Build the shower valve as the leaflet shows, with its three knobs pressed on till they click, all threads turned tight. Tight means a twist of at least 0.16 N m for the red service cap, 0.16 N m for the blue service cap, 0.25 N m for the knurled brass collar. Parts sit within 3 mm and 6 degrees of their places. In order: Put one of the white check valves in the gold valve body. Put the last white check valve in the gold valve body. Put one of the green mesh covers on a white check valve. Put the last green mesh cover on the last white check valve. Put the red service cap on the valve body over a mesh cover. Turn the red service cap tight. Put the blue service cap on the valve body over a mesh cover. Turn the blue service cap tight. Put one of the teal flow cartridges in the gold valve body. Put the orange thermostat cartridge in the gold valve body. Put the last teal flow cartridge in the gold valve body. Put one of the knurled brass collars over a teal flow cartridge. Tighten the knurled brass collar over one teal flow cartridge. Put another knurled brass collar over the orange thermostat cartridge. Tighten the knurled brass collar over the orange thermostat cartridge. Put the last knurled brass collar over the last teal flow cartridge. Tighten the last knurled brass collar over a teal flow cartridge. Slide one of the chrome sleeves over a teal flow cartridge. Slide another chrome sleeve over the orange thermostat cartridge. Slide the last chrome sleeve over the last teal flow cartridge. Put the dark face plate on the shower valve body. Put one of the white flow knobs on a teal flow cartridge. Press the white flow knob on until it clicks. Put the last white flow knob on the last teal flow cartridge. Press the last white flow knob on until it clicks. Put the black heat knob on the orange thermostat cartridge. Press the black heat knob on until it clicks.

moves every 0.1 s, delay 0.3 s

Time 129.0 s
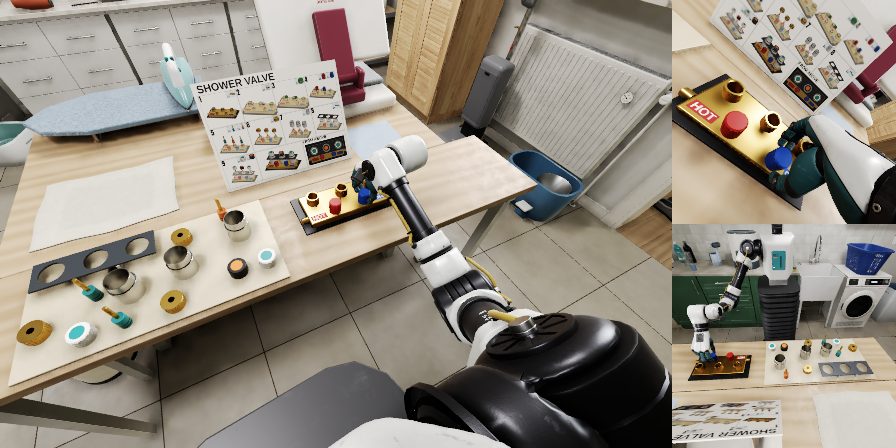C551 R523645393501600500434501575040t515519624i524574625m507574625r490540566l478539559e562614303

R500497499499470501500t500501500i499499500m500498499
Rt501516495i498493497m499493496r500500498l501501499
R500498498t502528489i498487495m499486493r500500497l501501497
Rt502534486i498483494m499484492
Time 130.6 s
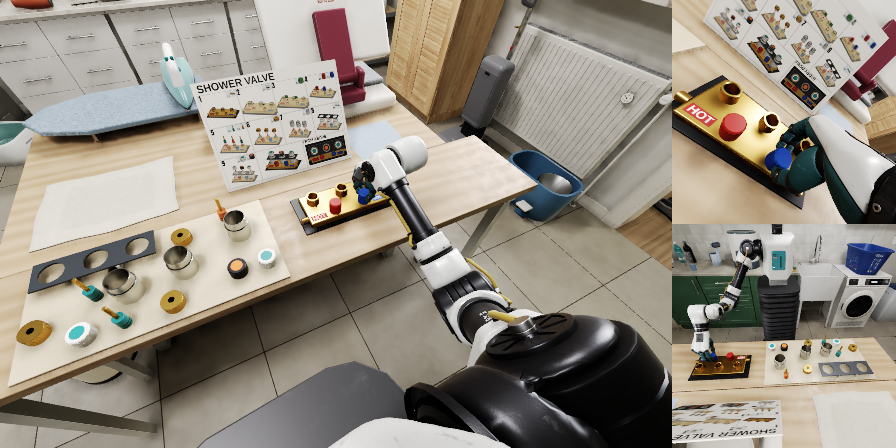C551 R523644393499600500468500595025t515527624i524567625m507566625r490541557l478541552e554621297

R500497499500531499500
R500497499500522499500
R500497499500518499500
R500497499500518500500
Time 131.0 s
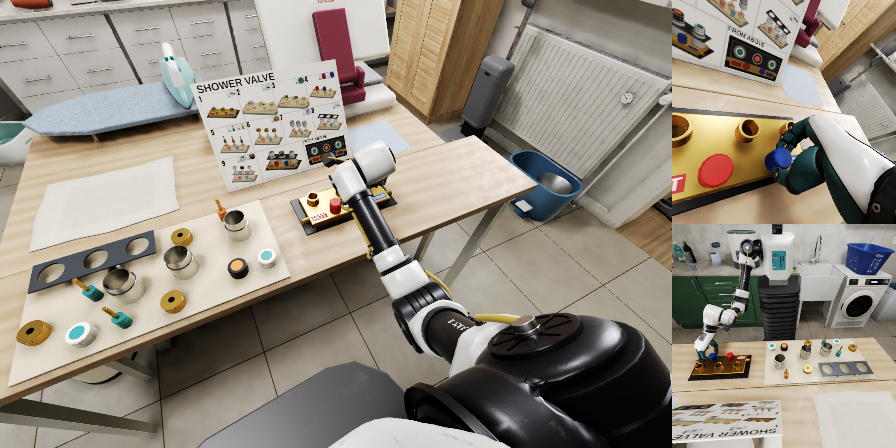C551 R524644393499600500530500596025t515527624i524566625m507566625r490542556l478542551e538623297

R500497499500518500500
R500497499500518500500
R500497499500518499500
R500497499500518499500
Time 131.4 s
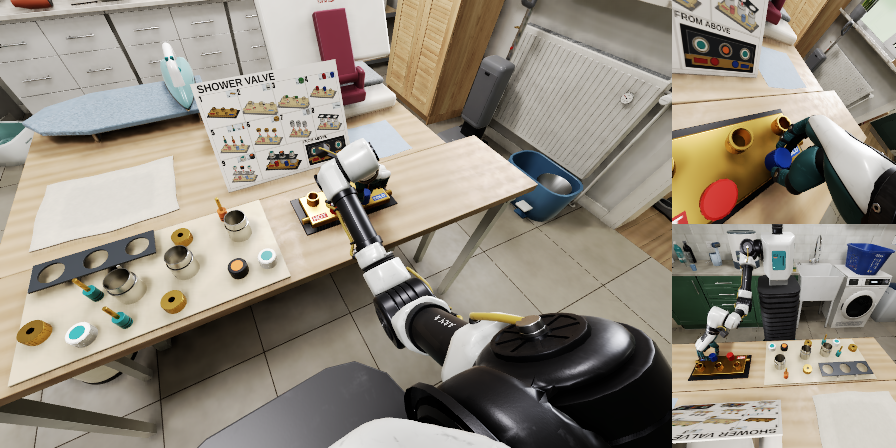C551 R523645393500600500553500585025t515527624i524566625m507566625r490542556l478542551e532621299

R500497499500518500500
R500497499500518500500
R500497499500518500500
R500497498500518500500t506534486r500501500
